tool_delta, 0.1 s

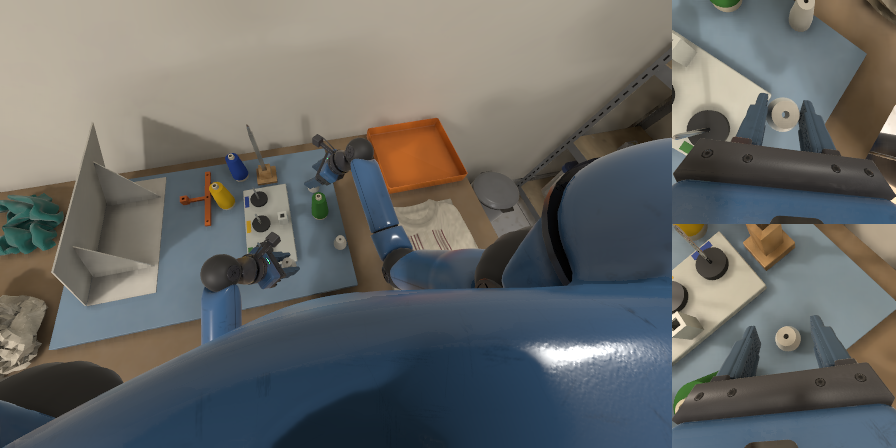R -70 701 508, -61 76 21, 32 -1 95, 63. L -125 695 205, 46 83 33, 58 0 -81, 39. Base. Camera 792, 1 90 43, 100 -1 0

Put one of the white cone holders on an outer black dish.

R500500500 L501455469510499487495 B500500500
